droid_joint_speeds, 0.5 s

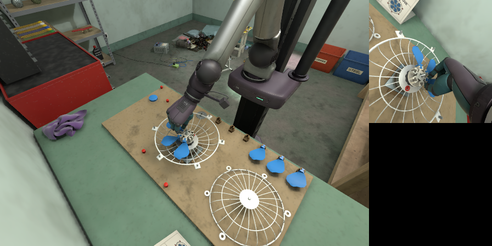R joints 3 20 1 116 -52 10 43, 537 -38 131, -1 -19 -98, 100 -1 0, 4, tips 15 31 124, 16 56 126, 7 44 66, -10 42 59, -21 41 53. Torso joints 668. Base. Camera 795 263 626, -45 -48 -76, -70 71 -3

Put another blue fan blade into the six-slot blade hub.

[-0.01, 0.00, -0.02, 0.00, -0.01, -0.01, 0.02, 1.00, 0.000, 0.000, 0.000, 0.000, 0.000, 0.000, 0.000, 0.000, 0.000, 0.000, 0.000, 0.000, 0.000, 0.000, 0.000, 0.000, 0.000, 0.000, 0.000]
